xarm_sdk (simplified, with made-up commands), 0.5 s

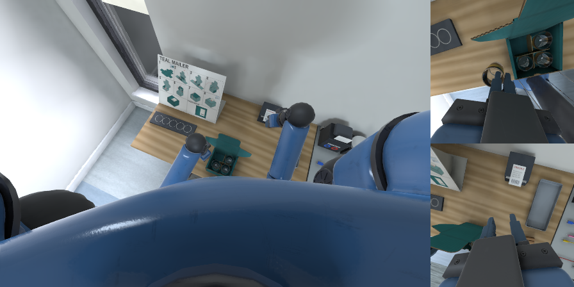R 397 -300 1073, 38 -3 -93, -8 -100 0, 33. L 342 20 939, 14 -6 -99, -82 -57 -8, 9. Base. Camera 86 -7 1697, 37 -5 -93, -12 -99 0
right.set_servo_cartesian([397.0, -300.0, 1073.0, -179.7, -22.2, -4.8])
right.set_gripper_position(302)
left.set_servo_cartesian([341.7, 20.3, 939.1, -175.4, -7.7, -55.7])
left.set_gripper_position(78)
base.move(0.0, 0.0, 0.0)

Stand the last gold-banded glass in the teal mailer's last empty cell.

left.set_servo_cartesian([307.0, -42.6, 953.9, -175.8, -8.0, -72.8])
left.set_gripper_position(61)
base.move(-0.2, 0.0, 0.0)
